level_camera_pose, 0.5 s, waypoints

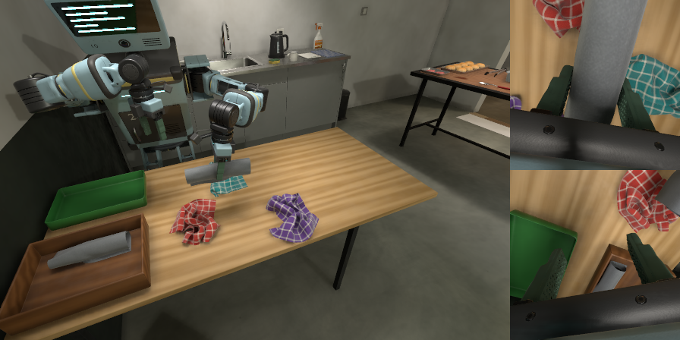R -353 374 741, 1 100 0, 83 -1 -55, 70. L -145 489 671, -21 98 -5, -29 -1 96, 49. Base. Camera 681, -2 59 81, 100 4 0
R412593435501600500583499445070 L464622418479598495471499596049 B500500500

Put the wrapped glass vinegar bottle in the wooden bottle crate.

L464622418479598495471499596039 B499509465
